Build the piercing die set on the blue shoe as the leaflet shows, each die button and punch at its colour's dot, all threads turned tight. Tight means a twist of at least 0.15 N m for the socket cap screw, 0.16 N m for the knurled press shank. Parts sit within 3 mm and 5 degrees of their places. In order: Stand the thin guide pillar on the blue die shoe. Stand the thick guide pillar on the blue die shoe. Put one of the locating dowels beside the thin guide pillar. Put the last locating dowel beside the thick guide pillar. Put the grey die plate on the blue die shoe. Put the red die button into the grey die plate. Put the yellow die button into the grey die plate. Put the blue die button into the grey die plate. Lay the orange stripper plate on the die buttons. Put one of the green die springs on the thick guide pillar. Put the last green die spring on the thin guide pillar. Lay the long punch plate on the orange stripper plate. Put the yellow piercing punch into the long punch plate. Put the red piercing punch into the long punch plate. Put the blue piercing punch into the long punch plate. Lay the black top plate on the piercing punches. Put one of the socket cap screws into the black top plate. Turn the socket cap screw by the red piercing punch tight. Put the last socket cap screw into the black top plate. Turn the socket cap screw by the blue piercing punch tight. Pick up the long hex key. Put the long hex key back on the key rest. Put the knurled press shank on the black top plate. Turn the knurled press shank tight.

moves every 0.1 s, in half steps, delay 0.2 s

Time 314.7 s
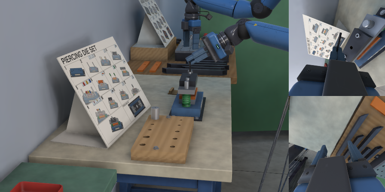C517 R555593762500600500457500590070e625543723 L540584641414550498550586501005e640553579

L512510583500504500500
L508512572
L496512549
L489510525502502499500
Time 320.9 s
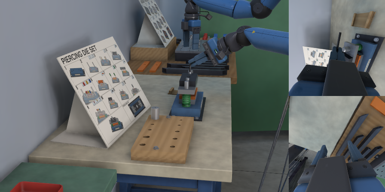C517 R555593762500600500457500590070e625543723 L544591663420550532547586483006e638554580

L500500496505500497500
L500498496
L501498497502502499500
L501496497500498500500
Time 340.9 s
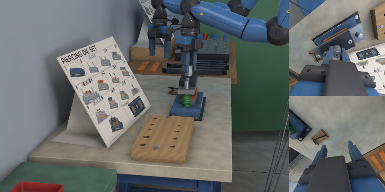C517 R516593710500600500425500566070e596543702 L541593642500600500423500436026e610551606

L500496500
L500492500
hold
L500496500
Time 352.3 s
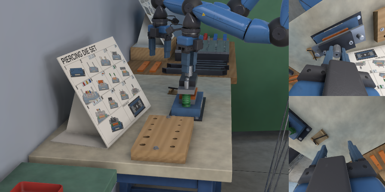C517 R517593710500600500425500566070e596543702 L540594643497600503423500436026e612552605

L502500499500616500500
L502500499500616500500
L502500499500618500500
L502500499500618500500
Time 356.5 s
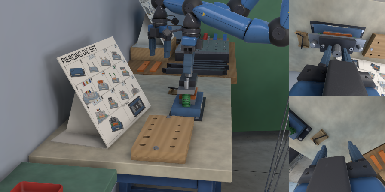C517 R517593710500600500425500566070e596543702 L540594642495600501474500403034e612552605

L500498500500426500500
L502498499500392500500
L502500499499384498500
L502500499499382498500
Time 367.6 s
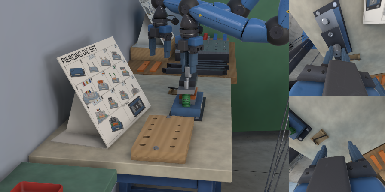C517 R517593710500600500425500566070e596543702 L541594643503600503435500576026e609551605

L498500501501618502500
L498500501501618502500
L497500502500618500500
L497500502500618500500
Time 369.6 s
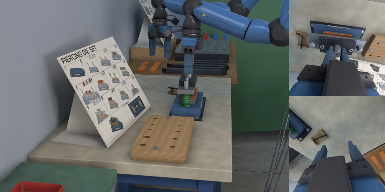C517 R517593710500600500425500566070e596543702 L540594642496600501475500403026e612552605

L498500501500500500510
L499500503500500500508
hold
L500500500
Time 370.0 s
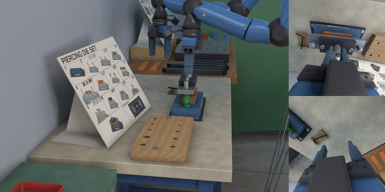C517 R517593710500600500425500566070e596543702 L540594642496600501474500403027e612552605

hold
hold
hold
hold
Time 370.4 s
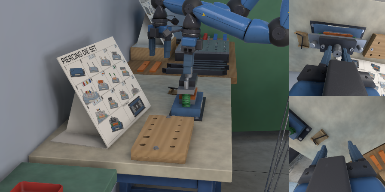C517 R516593710500600500425500566070e596543702 L540594643495600501474500403034e612552605

hold
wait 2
L500478500
L502458499
L505458497
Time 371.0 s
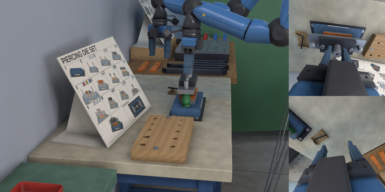C517 R517593710500600500425500566070e596543702 L540594643496600501474499403034e612552605

L509468492499496498500
L518484483499492498500
L528498472499486498525
L543514456501478497500
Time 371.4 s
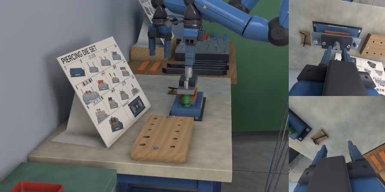C517 R517593710500600500425500566070e596543702 L542586641496600500476499403034e611552605

L559526442501470497500
L562532433500464496500
L562534428498462497500
L559534428499462498500
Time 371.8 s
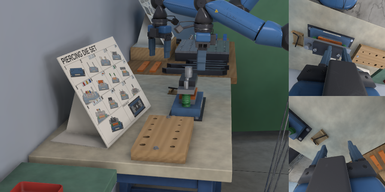C517 R516593710500600500425500566070e596543702 L552590631498600500495500400042e620555599

L557534431501462497500
L546528445501468497500
L532520460499478498500
L517510481500488500500
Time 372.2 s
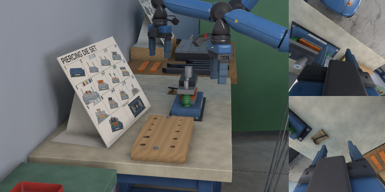C517 R517593710500600500425500566070e596543702 L566598614500600500526500403059e640558590

hold
L500500500
hold
hold
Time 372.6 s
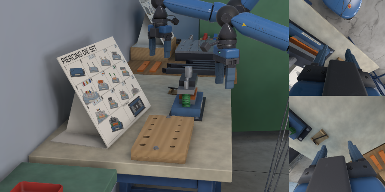C517 R517593710500600500425500566070e596543702 L568599612500600500531501405059e643558589

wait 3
L500502500
hold
L502500499
hold
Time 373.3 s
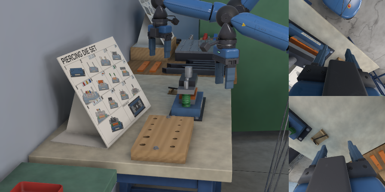C517 R517593710500600500425500566070e596543702 L568599612500600500531500405059e643558589

hold
hold
hold
hold
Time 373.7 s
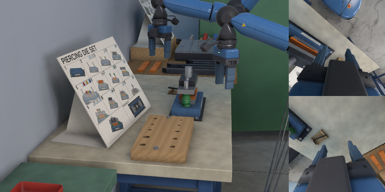C517 R517593710500600500425500566070e596543702 L568599612500600500531500405059e643558589

hold
hold
hold
hold
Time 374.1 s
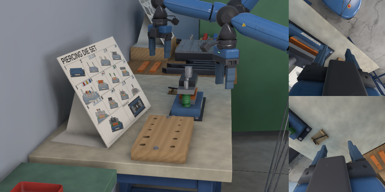C517 R517593710500600500425500566070e596543702 L568599612500600500531500405059e643558589

done
